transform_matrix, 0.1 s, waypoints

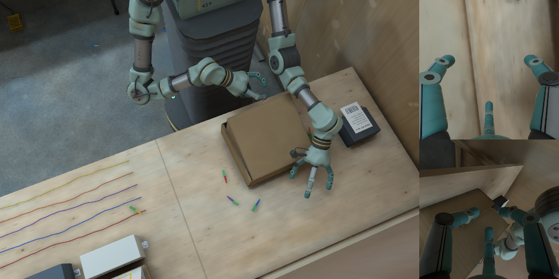R 384 66 125, 37 76 -54, 17 51 84, 42, tips 0 -29 146, 25 14 147, -26 14 147. L 769 82 91, 65 -41 -64, -76 -36 -53, 133, tips 0 76 147, 65 -37 147, -64 -37 147. Base. Camera 860 -333 1243, -31 12 -94, 37 93 0
right matrix: -0.915 0.170 0.366 0.384 0.399 0.511 0.761 0.066 -0.057 0.842 -0.536 0.125; gripper: 0.042; thumb: 0.000 -0.029 0.146; index: 0.025 0.014 0.147; middle: -0.026 0.014 0.147
left matrix: 0.012 -0.764 0.645 0.769 -0.836 -0.362 -0.413 0.082 0.549 -0.535 -0.643 0.091; gripper: 0.133; thumb: 0.000 0.076 0.147; index: 0.065 -0.037 0.147; middle: -0.064 -0.037 0.147
base: 0.000 0.000 0.000

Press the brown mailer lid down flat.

right matrix: -0.990 0.055 0.130 0.397 0.137 0.591 0.795 0.056 -0.033 0.805 -0.592 0.169; index: 0.024 0.014 0.146; middle: -0.025 0.014 0.146
left matrix: 0.003 -0.767 0.642 0.769 -0.835 -0.355 -0.421 0.082 0.551 -0.534 -0.641 0.091; gripper: 0.134; thumb: 0.000 0.074 0.147; middle: -0.065 -0.038 0.147
